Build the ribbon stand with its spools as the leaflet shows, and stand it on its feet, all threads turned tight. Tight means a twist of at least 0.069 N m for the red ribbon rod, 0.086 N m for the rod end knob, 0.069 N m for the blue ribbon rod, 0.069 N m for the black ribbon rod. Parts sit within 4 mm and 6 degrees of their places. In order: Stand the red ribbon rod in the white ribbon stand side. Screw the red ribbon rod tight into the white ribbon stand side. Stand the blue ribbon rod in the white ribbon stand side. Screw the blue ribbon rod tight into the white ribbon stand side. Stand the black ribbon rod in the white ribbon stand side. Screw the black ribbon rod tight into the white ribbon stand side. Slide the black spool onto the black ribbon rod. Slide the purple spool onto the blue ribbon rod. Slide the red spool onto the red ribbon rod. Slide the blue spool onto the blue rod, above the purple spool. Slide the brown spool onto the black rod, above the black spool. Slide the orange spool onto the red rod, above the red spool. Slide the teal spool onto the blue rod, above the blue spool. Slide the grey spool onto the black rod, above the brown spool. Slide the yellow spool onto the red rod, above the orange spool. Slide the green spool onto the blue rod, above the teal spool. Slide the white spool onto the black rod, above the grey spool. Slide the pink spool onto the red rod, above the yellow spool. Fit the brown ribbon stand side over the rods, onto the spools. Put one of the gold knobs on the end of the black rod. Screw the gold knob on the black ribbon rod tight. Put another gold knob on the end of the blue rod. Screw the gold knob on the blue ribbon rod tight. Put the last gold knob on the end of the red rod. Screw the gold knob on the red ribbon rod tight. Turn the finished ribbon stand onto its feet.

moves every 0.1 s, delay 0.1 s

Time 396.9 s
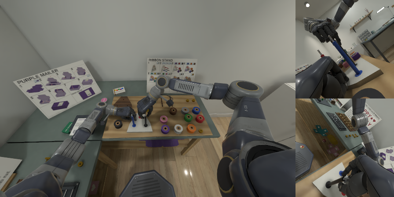C548 R499627328501600501415501447007t515531624i516563625m507544574r490541566l478539559e590567311 L479654338565576493425565510000t521456580i517450625m506456575r490460566l477462559e420615276

R500501500500446499500
R500500500500446499500e446494517 Li500504498
R500500500500446499500
R500500501501451499500e453491508
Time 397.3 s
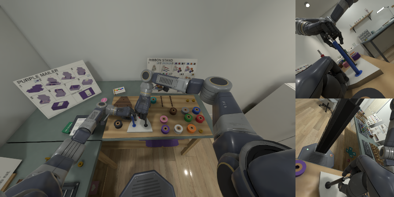C548 R499627328499600500480500402007t515531624i516563625m507544574r490541566l478539559e569567319 L479654338565576493425565510000t521456580i517449625m506456575r490460566l477462559e420614275

R500500501501471499500
R501500501501490499500
R502500500
hold
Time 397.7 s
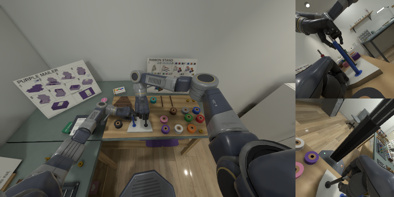C548 R499627328500600500517500401007t515531624i516563625m507544574r490541566l478539559e558565321 L479654338565576493425565510000t521456580i517449625m506456575r490460566l477462559e421615275

Rt500504500i500496500
R500500500500501499500
Rt500504500i500496500
R501501500500501500500t500504500i501496500 Li501505498
